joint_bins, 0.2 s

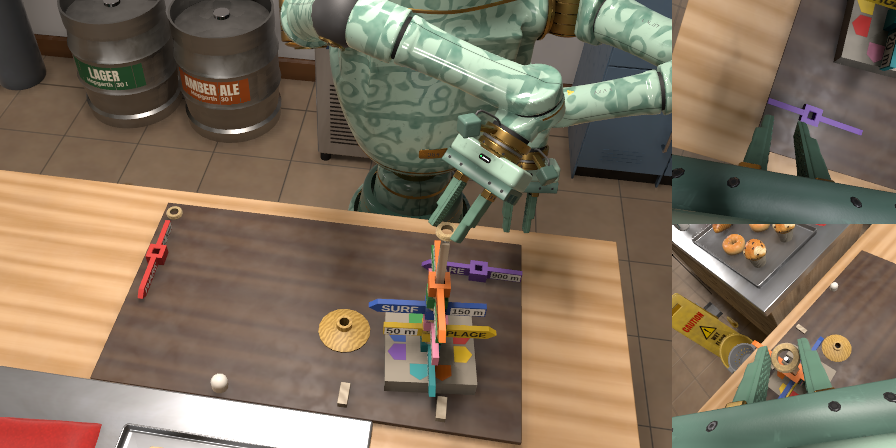R joints 135 -2 -118 75 -128 120 -103, 585 -79 1120, 42 -57 -71, -80 -60 0, 31. L joints 111 33 -109 134 93 -90 124, 411 99 915, 34 -5 -94, -14 -99 0, 24. Torso joints 272. Base. Camera 1270 -294 1890, -67 6 -74, 9 100 -1

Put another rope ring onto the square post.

124 128 127 130 126 126 133 53 128 128 128 128 128 128 128 55 128 128 128 128
